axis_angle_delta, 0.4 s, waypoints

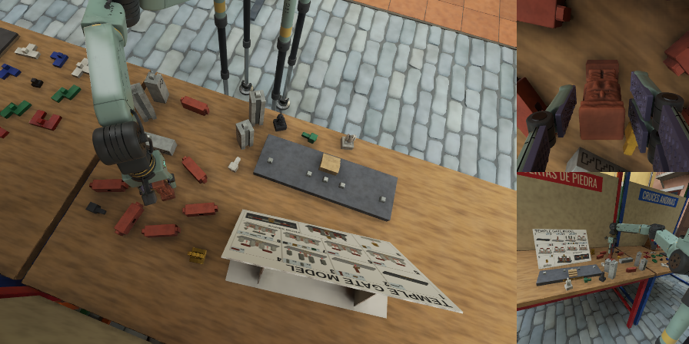R 847 78 75, 0 -1 -100, 66 -75 0, 47. Base. Camera 959 376 761, -35 -11 -93, -41 91 5

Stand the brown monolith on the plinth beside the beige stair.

position: 0.0 0.0 0.0; rotation: 0.35 -0.56 0.75 0.3; gripper: 2.2
